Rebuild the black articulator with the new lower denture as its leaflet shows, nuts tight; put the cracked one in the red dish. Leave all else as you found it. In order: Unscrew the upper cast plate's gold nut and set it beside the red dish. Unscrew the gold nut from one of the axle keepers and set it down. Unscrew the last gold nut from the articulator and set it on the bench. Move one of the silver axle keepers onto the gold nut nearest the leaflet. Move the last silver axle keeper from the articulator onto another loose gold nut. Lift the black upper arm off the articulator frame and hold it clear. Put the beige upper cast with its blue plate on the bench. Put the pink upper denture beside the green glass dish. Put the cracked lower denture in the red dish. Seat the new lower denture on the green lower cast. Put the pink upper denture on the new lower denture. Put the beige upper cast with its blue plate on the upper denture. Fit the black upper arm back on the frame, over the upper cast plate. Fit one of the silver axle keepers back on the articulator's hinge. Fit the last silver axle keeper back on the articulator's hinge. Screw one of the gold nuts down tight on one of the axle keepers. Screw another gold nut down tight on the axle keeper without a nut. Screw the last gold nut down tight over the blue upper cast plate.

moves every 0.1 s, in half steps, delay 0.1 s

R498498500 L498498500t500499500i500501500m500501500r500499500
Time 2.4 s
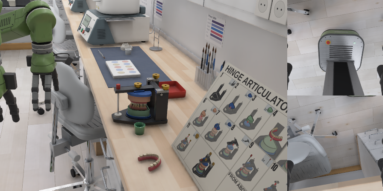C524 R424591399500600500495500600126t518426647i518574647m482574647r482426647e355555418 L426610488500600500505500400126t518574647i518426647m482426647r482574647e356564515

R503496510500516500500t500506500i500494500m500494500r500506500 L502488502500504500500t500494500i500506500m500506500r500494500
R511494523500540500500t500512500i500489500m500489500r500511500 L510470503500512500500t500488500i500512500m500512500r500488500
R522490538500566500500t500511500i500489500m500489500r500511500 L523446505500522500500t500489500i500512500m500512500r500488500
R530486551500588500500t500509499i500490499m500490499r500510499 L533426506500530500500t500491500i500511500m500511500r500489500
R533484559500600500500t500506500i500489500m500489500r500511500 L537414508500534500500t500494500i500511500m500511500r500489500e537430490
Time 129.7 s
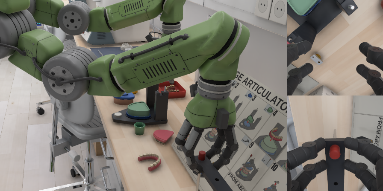C524 R532596386500600500597500526021t518481645i518519645m482519645r482481645e463560409 L526596503508600502560494580066t518541647i518459647m482459647r482541647e446551510

L464528375503600508500
L462540380503606508500e489498459
L463546383503608506500e491498461
L465548383500606504500e495500458
L465548383500604504500e501502456
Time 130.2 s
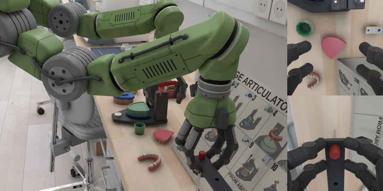C524 R532596386500600500597500526021t518481645i518519645m482519645r482481645e463559409 L518606472503600501600497500066t518541647i518459647m482459647r482541647e444550499

L464548381500602504500e504500451
L465546383498600504500e508496449
L467544387496594504500
L471536405496578502500
L478528428496560500500
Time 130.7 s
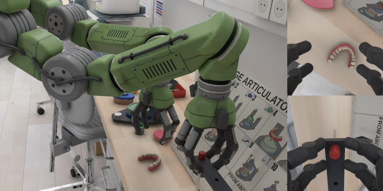C524 R532596386500600500597500526021t518481645i518519645m482519645r482481645e463559409 L510618443499600501567501425066t518541647i518459647m482459647r482541647e446549486

L488514461498534498500
L495504489498512498500
hold
hold
hold
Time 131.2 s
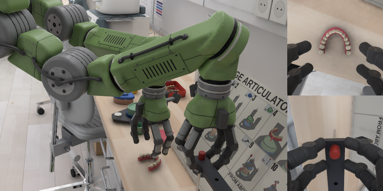C524 R532596387500600500597500526021t518481645i518519645m482519645r482481645e463559409 L508620438500600500554500416066t518541647i518459647m482459647r482541647e446549483

hold
L498522500500502500500t500505500i500495500m500495500r500505500
L498546500500504500500
L496556502500504500500
L496546502t500502500
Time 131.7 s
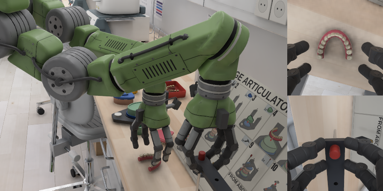C524 R532596386500600500597500526021t518481645i518519645m482519645r482481645e463559409 L508628437499600500553501415074t518545647i518455647m482455647r482545647e447551483

L496526502
hold
hold
hold
Rt500522490i501467484m501465480r501535480 Lt500495500i500506500m500506500r500494500
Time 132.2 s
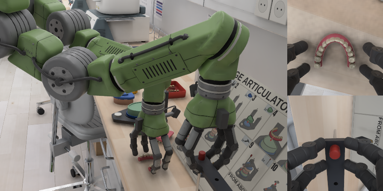C524 R532596386500600500597500526021t518481645i518519645m482519645r482481645e463559409 L508631437499600500553500415076t518546647i518454647m482454647r482546647e447552482

Lt500489500i500511500m500511500r500489500
Lt500488500i500512500m500512500r500488500
Lt500488500i500512500m500512500r500488500
Lt500500499i500501500m500503500r500497500
Lt500499499i500504499m500508499r500492499
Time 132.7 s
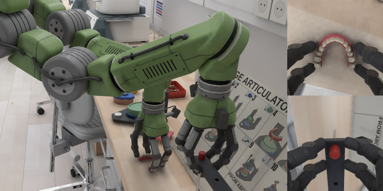C524 R532596386500600500597500526021t518481645i518519645m482519645r482481645e463559409 L508631437500600500553500415048t518532647i518468647m482462647r482538647e447552483

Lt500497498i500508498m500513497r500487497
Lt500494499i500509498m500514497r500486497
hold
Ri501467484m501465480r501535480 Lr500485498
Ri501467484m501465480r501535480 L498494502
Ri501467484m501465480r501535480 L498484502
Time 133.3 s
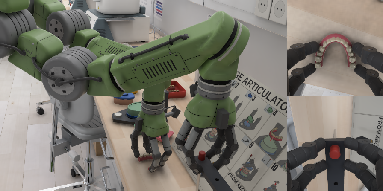C524 R532596386500600500597500526021t518481645i518519645m482519645r482481645e463559409 L508631437500600500553500415044t518531646i518470646m482463646r482538647e447552483

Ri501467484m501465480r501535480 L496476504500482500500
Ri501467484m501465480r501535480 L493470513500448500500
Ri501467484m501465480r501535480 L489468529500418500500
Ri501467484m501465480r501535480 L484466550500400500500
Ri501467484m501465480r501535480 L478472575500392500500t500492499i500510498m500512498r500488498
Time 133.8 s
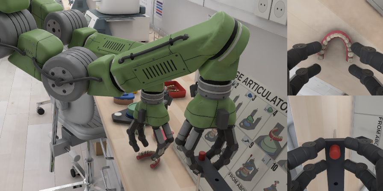C524 R532596386500600500597500526021t518481645i518519645m482519645r482481645e463559409 L507624443500600499587500451037t518528645i518475645m482474644r482525645e443554487

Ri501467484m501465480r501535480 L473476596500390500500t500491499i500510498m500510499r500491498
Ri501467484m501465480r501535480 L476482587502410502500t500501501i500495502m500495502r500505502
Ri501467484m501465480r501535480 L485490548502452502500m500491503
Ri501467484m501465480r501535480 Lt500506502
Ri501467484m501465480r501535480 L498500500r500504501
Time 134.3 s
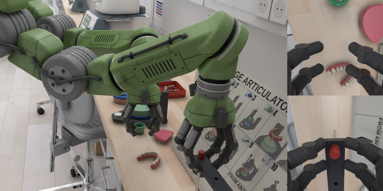C524 R532596387500600500597500526021t518481645i518519645m482519645r482481645e463559409 L503620458500600499600500509038t518527646i518473646m482473646r482526646e435559497

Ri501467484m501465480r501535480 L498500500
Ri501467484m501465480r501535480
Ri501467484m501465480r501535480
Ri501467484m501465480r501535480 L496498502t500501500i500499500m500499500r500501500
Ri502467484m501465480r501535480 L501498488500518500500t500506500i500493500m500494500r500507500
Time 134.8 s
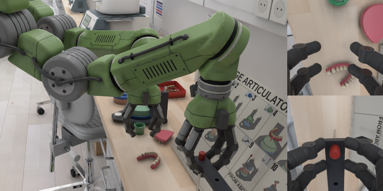C524 R532596386500600500597500526021t518481645i518519645m482519645r482481645e463559409 L503620458500600500600500509040t518528647i518472646m482472647r482528647e436559497

Ri502467484m501465480r501535480 L507500469500542500500t500512500i500488500m500488500r500512500
Ri502467484m501465480r501535480 L514500446500568500500t500516500i500484500m500484500r500516500
Ri502467484m501465480r501535480 L520500429500588500500i500487500m500487500r500513500
Ri502467484m501465480r501535480 L518498431498588498500
Ri502467484m501465480r502535480 L514498444498576498500
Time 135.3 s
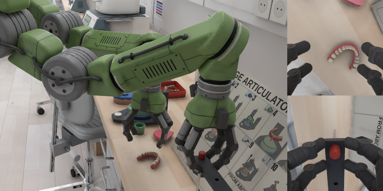C524 R532596386500600500597500526021t518481645i518519645m482519645r482481645e463559409 L507621444499600500587501452074t518545647i518455646m482455647r482545647e443553488

Ri502467483m502465480r502535480 L506498467498548498500
Ri502467483m502465480r502535480 L500496486498522498500
Ri502467484m502465480r502535480
Ri502467484m502465480r502535480 L498498502
Ri502467484m502465480r502535480
